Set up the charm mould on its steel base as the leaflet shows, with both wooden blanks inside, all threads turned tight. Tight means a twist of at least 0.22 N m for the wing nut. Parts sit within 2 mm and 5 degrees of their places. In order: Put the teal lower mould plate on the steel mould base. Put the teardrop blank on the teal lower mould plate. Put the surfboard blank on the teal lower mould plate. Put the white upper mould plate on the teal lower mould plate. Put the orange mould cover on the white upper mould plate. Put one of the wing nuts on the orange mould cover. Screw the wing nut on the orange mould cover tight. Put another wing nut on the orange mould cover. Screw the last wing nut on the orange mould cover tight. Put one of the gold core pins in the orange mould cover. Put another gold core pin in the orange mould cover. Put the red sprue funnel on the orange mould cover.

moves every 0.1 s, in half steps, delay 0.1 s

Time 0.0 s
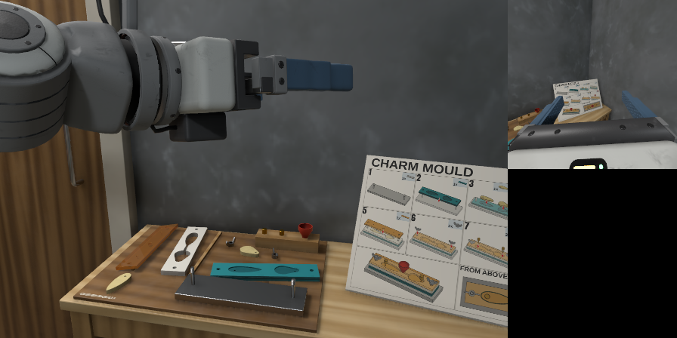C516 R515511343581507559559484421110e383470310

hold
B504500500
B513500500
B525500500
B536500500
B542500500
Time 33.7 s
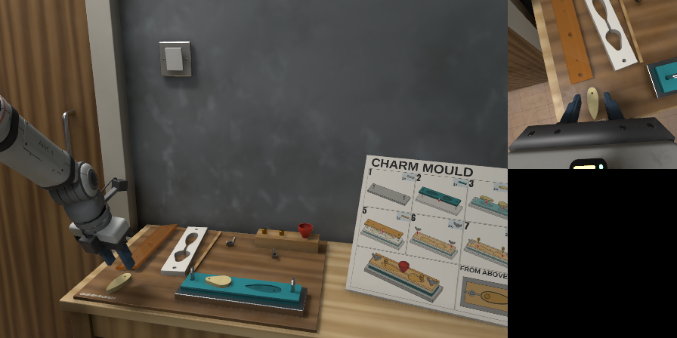C516 R432614446516591539593499462042e413510346

hold
hold
R500510500
R501524498
R501534498
R501534498
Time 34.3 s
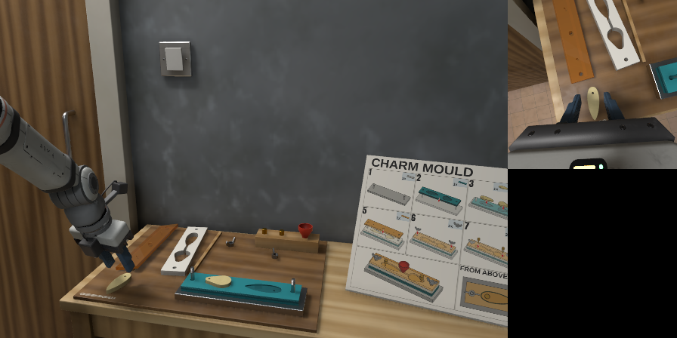C516 R432617446516591539593500463042e413511348

R501528498
R500520500
hold
R500504500
hold
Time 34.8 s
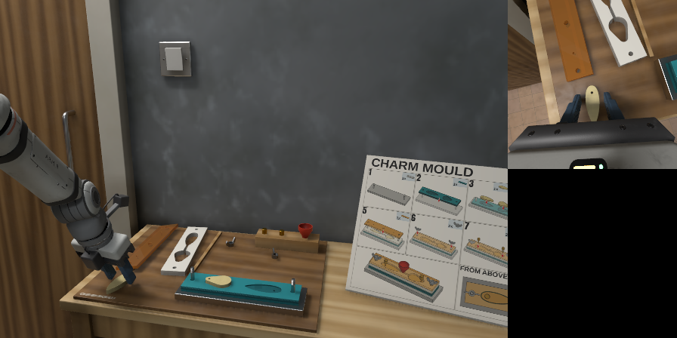C516 R432623446516591539593500463042e413511351

R500500500500500500475
hold
hold
hold
hold
hold
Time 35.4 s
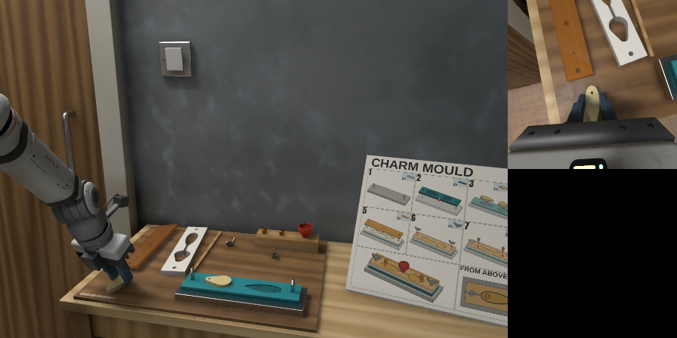C516 R432623446516591539593500463026e413511351

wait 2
R500488500
R504474499500502500500
R520458496500510500500
R543450491501520498500
R572448486499536497500
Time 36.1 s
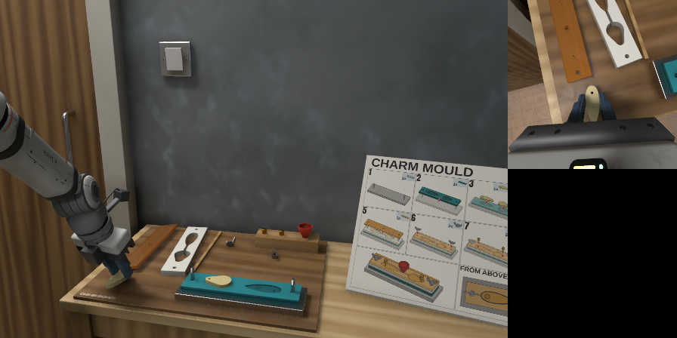C516 R435617445517591539591500459026e413511346

R595454482499546496500
R608462480499554496500
R611466477500556494500
R612472475500556494500
R614478475501556492500
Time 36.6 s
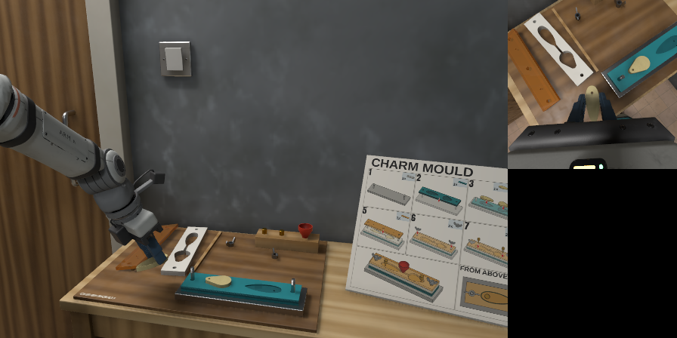C516 R459607440534590528567498426026e416511346

R614484475501556492500
R613488477501558492500
R612490475503558492500
R612496475503558492500
R612504475503556492500
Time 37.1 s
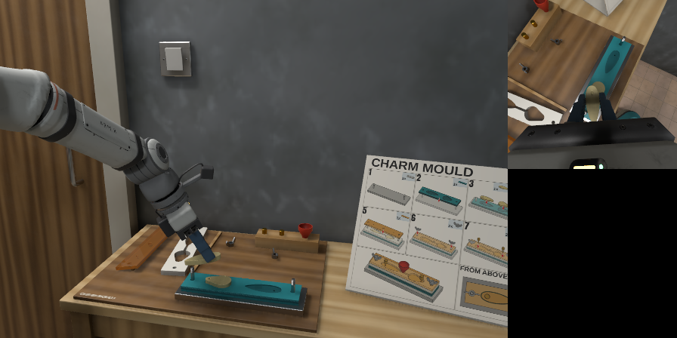C516 R487603434548587509524497403026e423513354

R610514476503556492500
R596526478504550493500
R579534480504540495500
R551538488501526496500
R528536493501514498500
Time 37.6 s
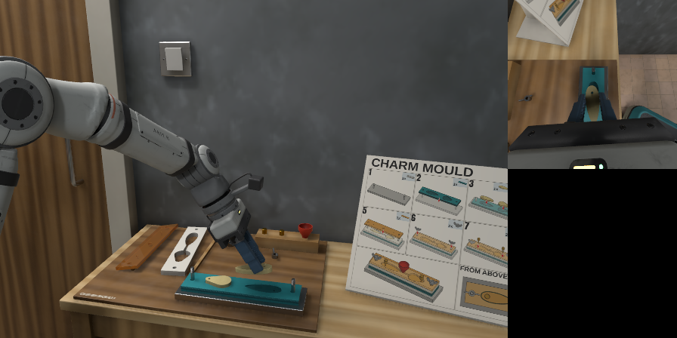C516 R510608429551585491483500402025e434519365

R507522498
R503508499
hold
hold
hold
R498500499
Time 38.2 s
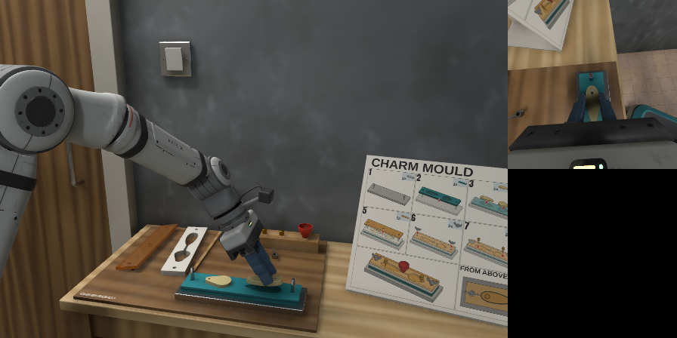C516 R512612428551585489479500402025e436520367

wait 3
R499506502
R497510501501500498500
R497514501
R496510499
R496506501499500502500
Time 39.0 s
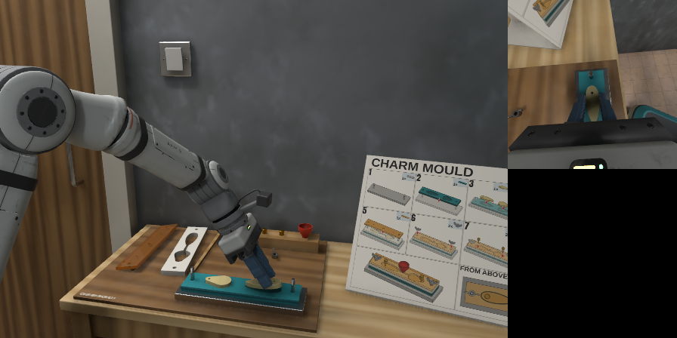C516 R512615428552585489479500402025e436520367

R493504502501500504500
R496504501501500509500
R498506499504500514500
R500508500503500516500
R500506500504500514500
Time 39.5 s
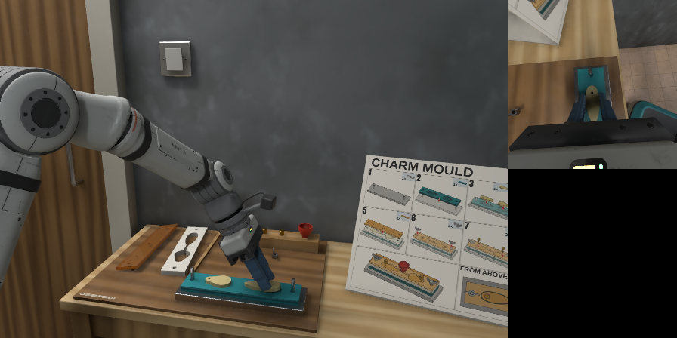C516 R511616428545589491479500402025e437520367

R500504500
R503502499
hold
hold
R500502500
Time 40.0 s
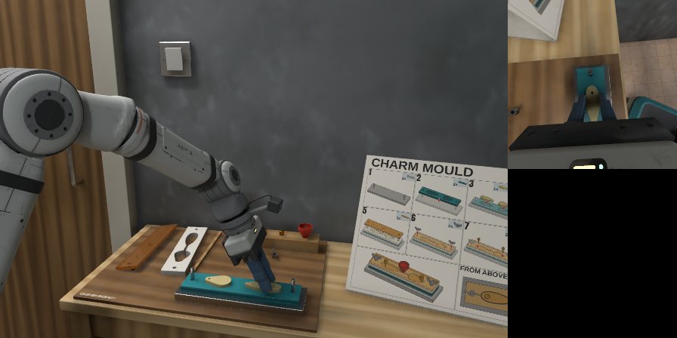C516 R512616428542590491479500402025e438521367

hold
hold
R500502500499500502511
hold
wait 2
R498494499
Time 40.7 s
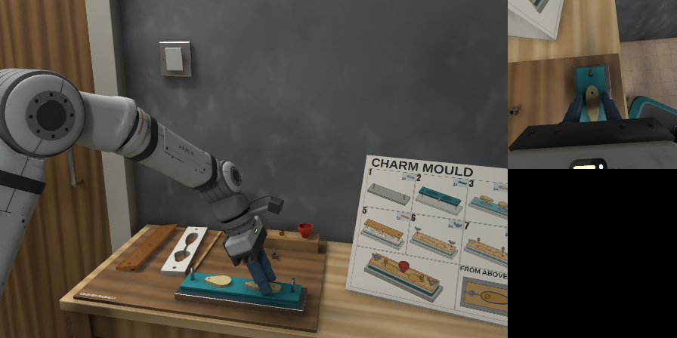C516 R512617428541591491479500402036e438521367

R500488500
R493476508506504500534
R480466523514512503500
R461464542525524506500
R446472560536536512500
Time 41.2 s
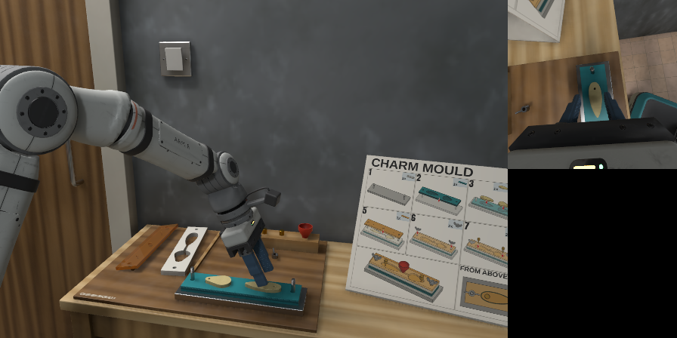C516 R508611432539592496471508405053e436519366

R436486571541542516500
R432492576542546519500
R429498577541548522500
R432500576540548524500
R432504576538548526500
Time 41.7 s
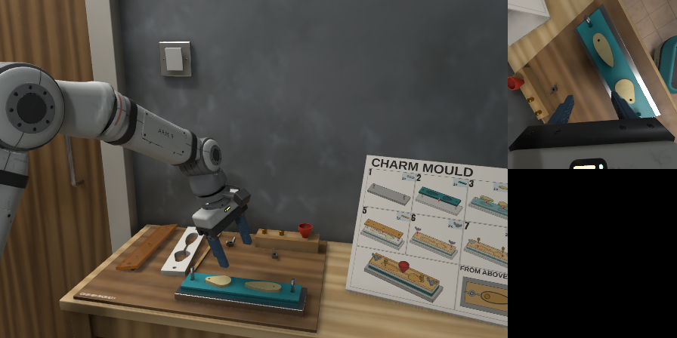C516 R491609451526595516434530431070e432519367

R433506574537548527500
R431508574535548529500
R431510574534548531500
R431512574531550532500
R433514572530550536500
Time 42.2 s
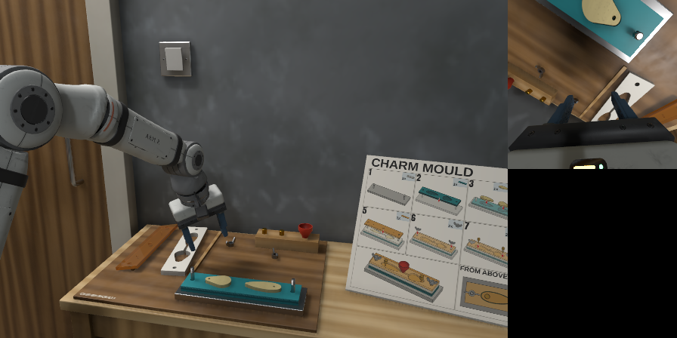C516 R474611469514592536406524474070e430520371

R439514568526546534500
R445514562523540531500
R456514548517530525500
R470514532513522517500
R483510518507512511500
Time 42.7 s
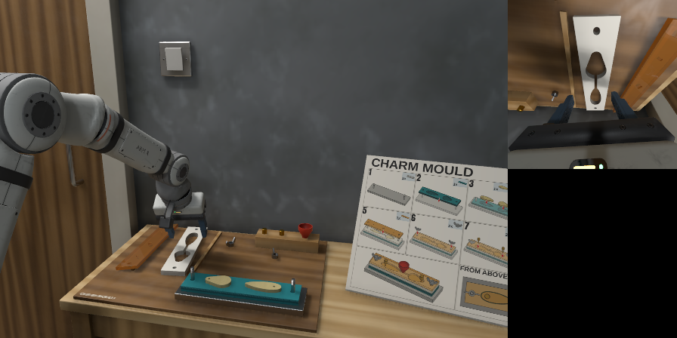C516 R462614483506587548400502508070e428523377

hold
R497500501
hold
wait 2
R503512499
R503524497503500499500
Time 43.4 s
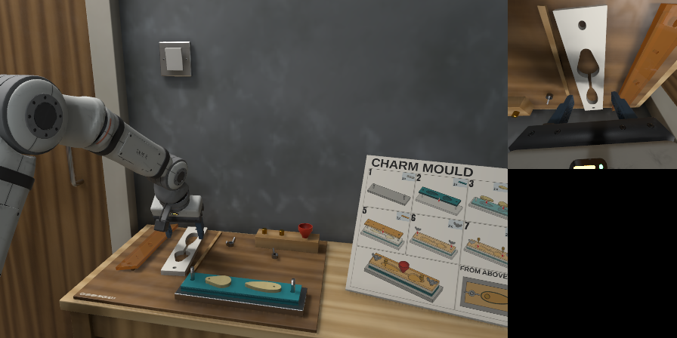C516 R461615484505587549400500510070e429523377

R503532497
R501530498
R500526500
R500522500
hold
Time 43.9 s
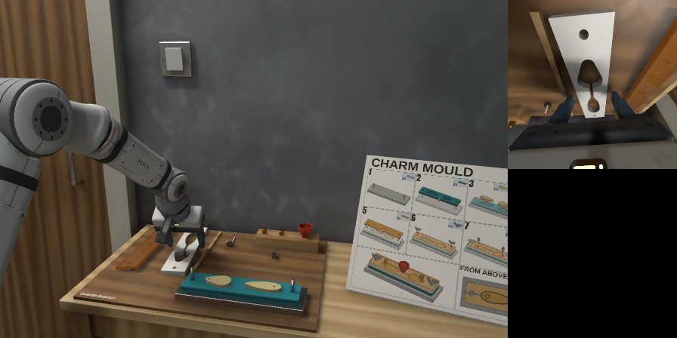C516 R461622484505586550400500510070e430525380

hold
hold
R500498500500500500476
R500500500
hold
